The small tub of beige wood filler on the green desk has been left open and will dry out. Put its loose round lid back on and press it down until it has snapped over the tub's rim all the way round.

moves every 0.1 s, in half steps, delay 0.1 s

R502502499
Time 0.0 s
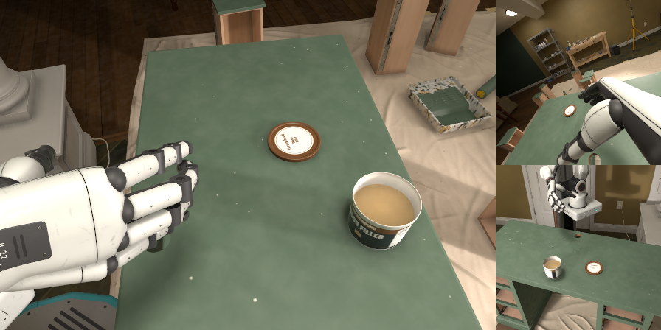C550 R457582323501550586600503498136t521485675i530648677m506649678r482650673l460647646e344509311

Ri499500500m500497500
Ri497500500m500473498r500485502l500497502
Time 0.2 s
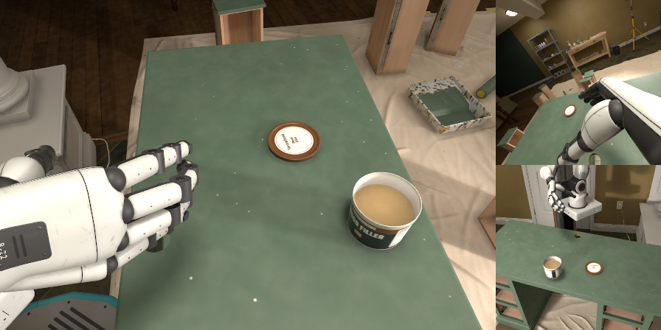C550 R456582323501550586600503498136t521485675i529648677m506647678r482649673l460647646e344509311

Ri494500500m501438479r501441491l502469509
Ri493500499m502423446r502416458l509424494
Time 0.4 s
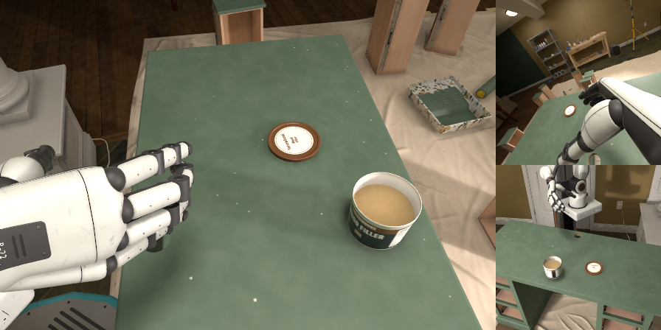C550 R456582323501550586600503498127t521485675i527648677m506617674r482627674l461638650e344509311

Rm503445439r503429424l510414454
Rm502477457r502468434l507445436
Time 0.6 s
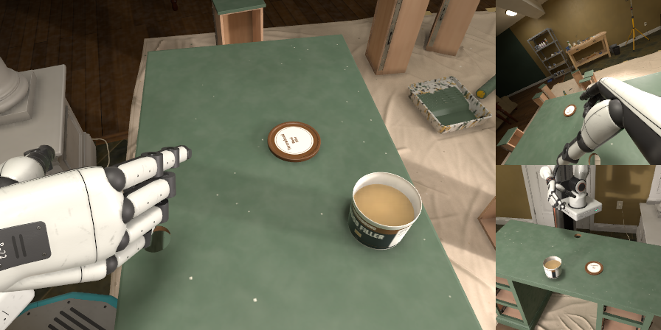C550 R456582323501550586600503498100t521484675i523644678m508567628r484562630l468570638e344509311

Rr501494466l501486451
Rm500498491r501500492l500501482
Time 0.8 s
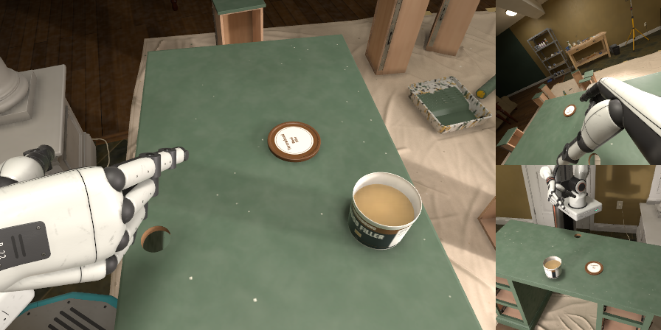C550 R456582323501550586600503497097t521484675i522643678m509562612r485557596l469555591e344509311

Rm500500493r501500497l501500496
R504504499m500500495l501500497
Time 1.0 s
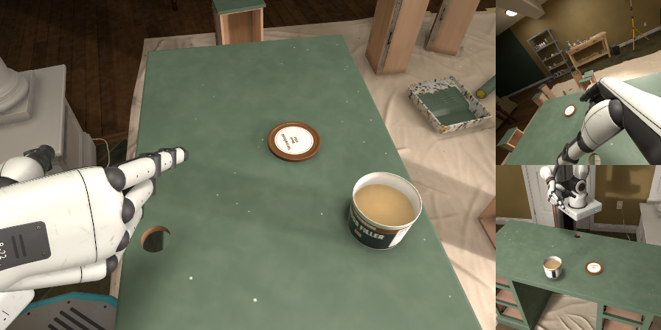C550 R456582323501550586600503497097t521484675i522643678m509562607r486556595l469555590e344509311

R506506501l501500497
R508508502494498499500l501500497
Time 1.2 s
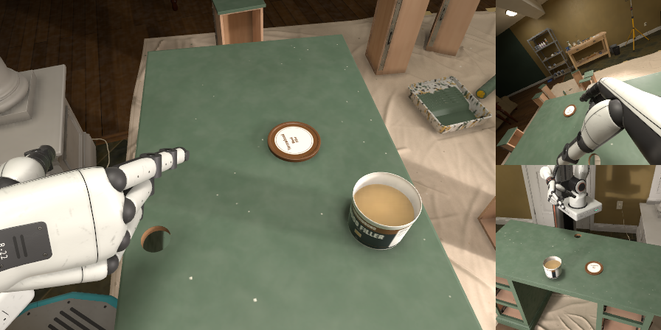C550 R457583323501550586600503498097t521484675i522643678m509562606r486557594l470555588e344509310

R511512502492496498500l501500497
R517516503491496497500
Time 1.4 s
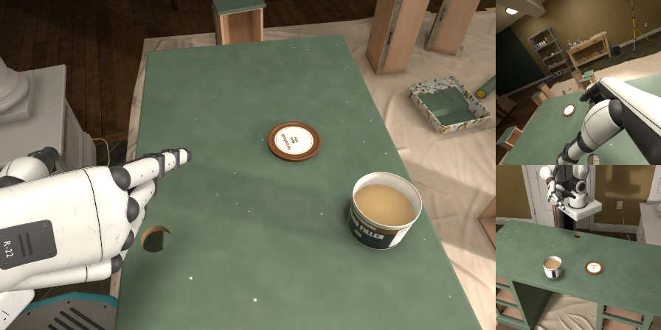C550 R458584324500554584600502500097t521484675i522643678m509562606r486557594l470555586e345509309

R521522502488496496500l500501499
R523526506485494496500
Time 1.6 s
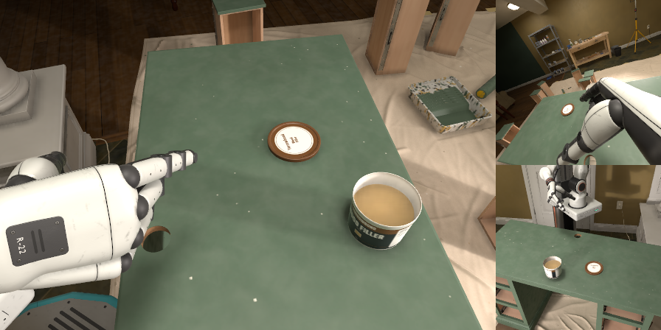C550 R460586324499557582600501501097t521484675i522643678m509562606r486557594l470555585e347508308

R527528508481492494500
R533532509480492492500
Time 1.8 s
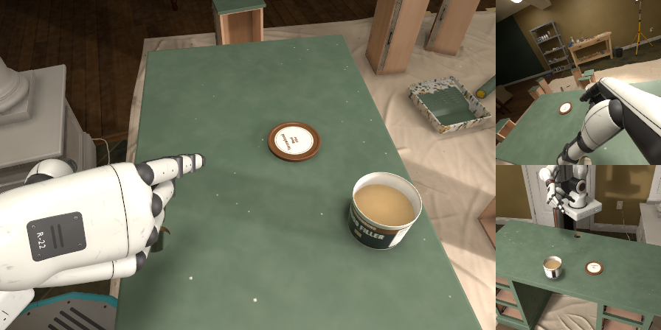C550 R463590325497564577600498506097t521484675i522643678m509562606r486557594l470555585e349507305

R537536511477492492500
R541540513473490489500
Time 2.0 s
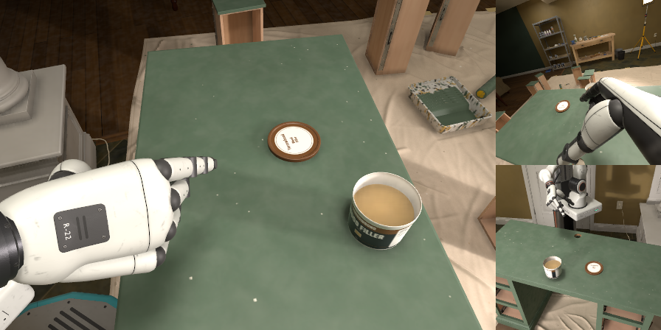C550 R466594325496569572600497509097t521484675i522643678m509562606r486557594l470555585e352506303

R543542516472490488500
R547542519471488486500
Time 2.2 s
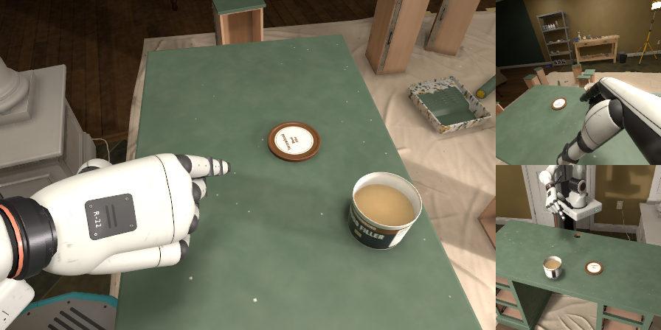C550 R471599327496576564599494514097t521484675i522643678m509562606r486557594l470555585e356506300

R551544521469488487500
R553546524467486484500
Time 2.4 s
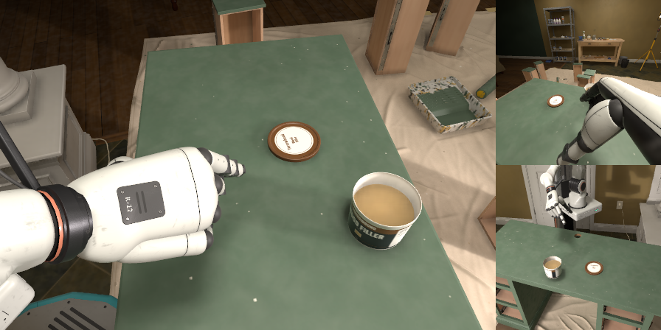C550 R478605329496585552597491522097t521484675i522643678m509562606r486557594l470555585e362505298

R554546528467486481500
R556546534465484481500
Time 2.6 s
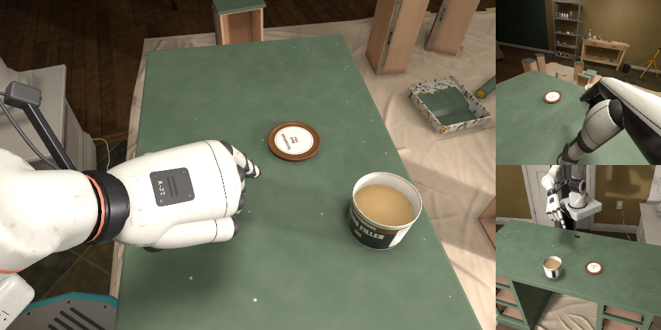C550 R483610332498591541595489530097t521484675i522643678m509562606r486557594l470555585e367505297

R557544541465484481500
R556542546465484478500
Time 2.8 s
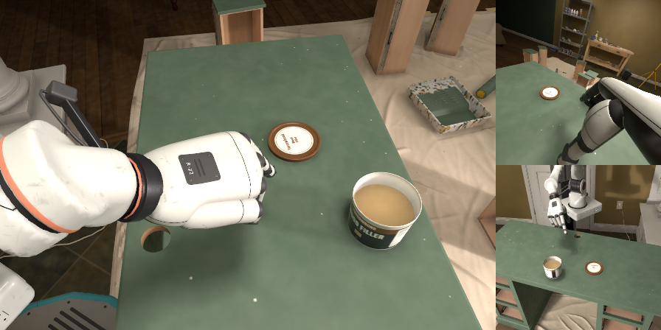C550 R488614335500595531593488536097t521484675i522643678m509562606r486557594l470555585e373505297

R557542551464482476500
R552538554466482475500
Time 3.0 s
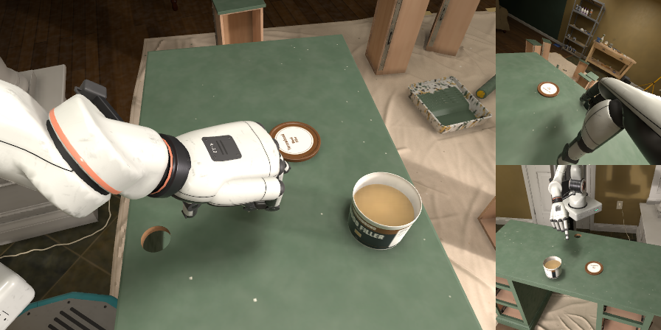C550 R495619340506598518589486544097t521484675i522643678m509562606r486557594l470555585e379506299

R550534558466482475500
R547532565466480475500
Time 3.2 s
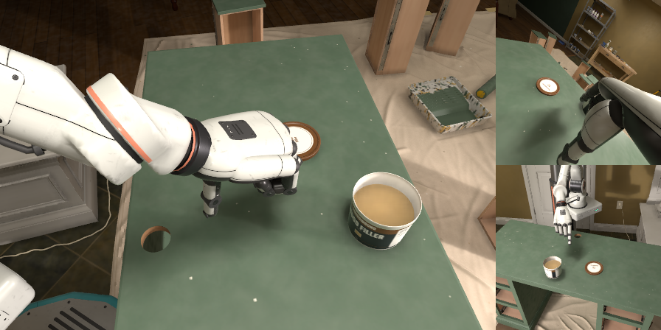C550 R500623345513599505584486553097t521484675i522643678m509562606r486557594l470555585e385507301

R543528570467480474500
R537524574467480474500
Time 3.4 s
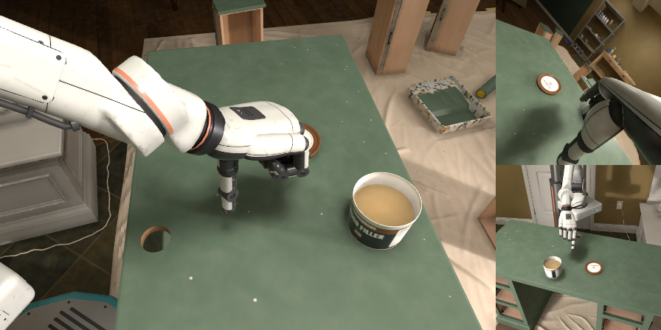C550 R506627352522597494578486561097t521484675i522643678m509562606r486557594l470555585e391509305

R531516576469482473500
R528510578470482474500
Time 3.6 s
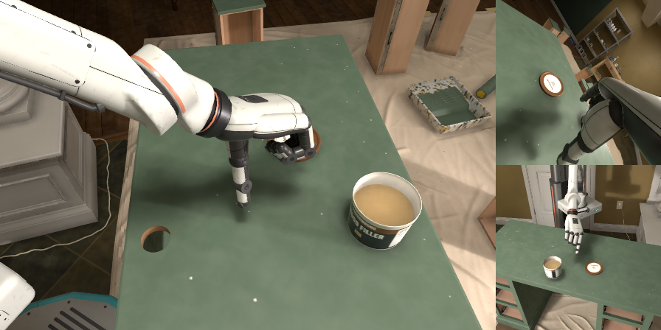C550 R509630359531594484573487568097t521484675i522643678m509562606r486557594l470555585e395510309

R523508582473482475500
R518508578474482477500
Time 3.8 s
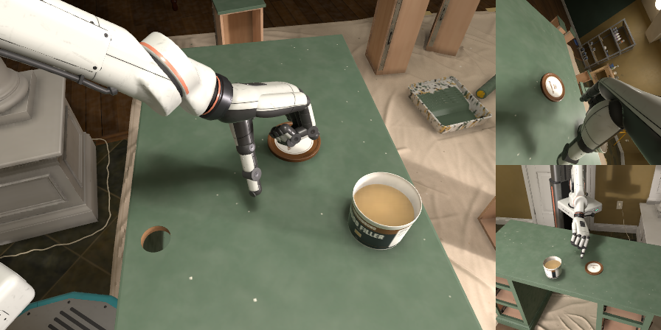C550 R513631369543587475565490575097t521484675i522643678m509562606r486557594l470555585e398512314

R512504577476482475500
R504504573477484477500
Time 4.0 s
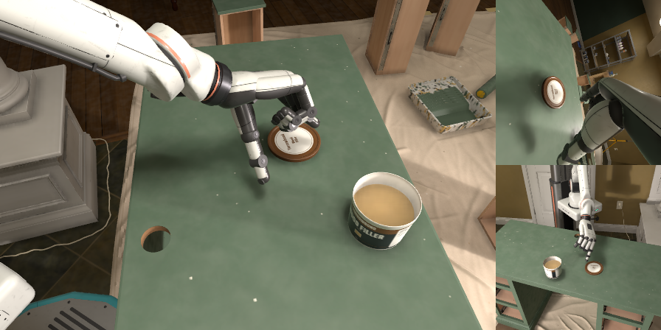C550 R514631375549582471561492579097t521484675i522643678m509562606r486557594l470555585e400514319

R500504570480484478500
R497504563481486479500
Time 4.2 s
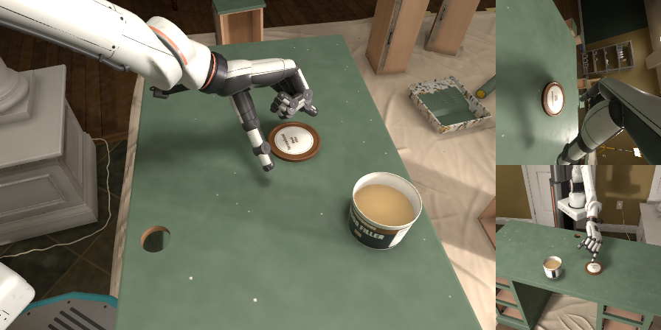C550 R515631383557575467556494583097t521484675i522643678m509562606r486557594l470555585e401516324

R494504558483488483500
R492502552487490485500
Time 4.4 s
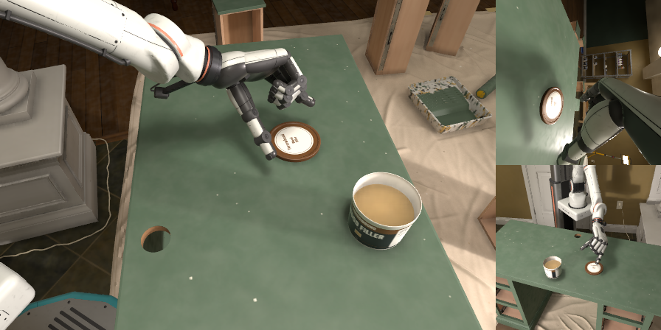C550 R514631391565567464551497586097t521484675i522643678m509562606r486557594l470555585e402518328

R492500545488490486500
R492502535489492488500
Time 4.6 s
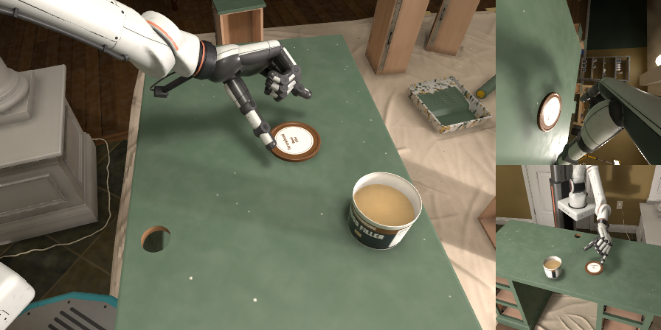C550 R513631395569562463548498588097t521484675i522643678m509562606r486557594l470555585e402520332

R495502528492492488500
R495502521495494493500
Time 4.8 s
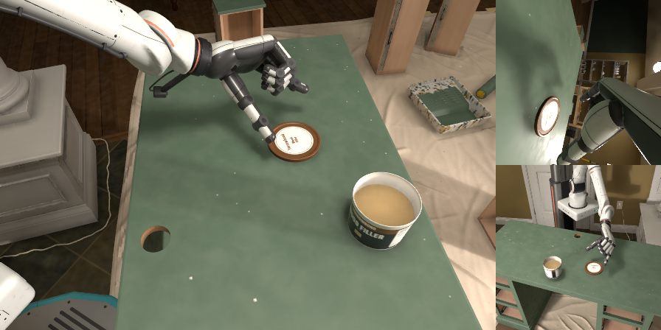C550 R513631399572558463546499589097t521484675i522643678m509562606r486557594l470555585e402521334

R496500512498498497500
R499500506499498498500
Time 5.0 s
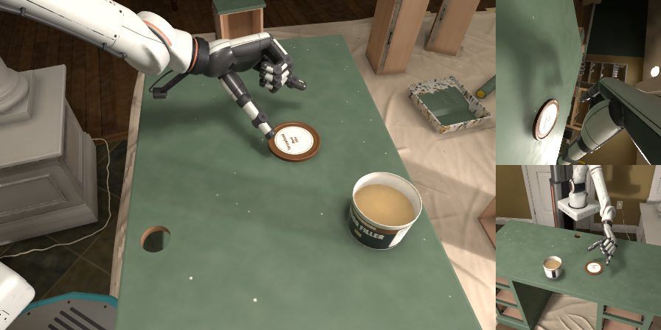C550 R513630400573557463546499589097t521484675i522643678m509562606r486557594l470555585e402521335

hold
R502502496500500500500
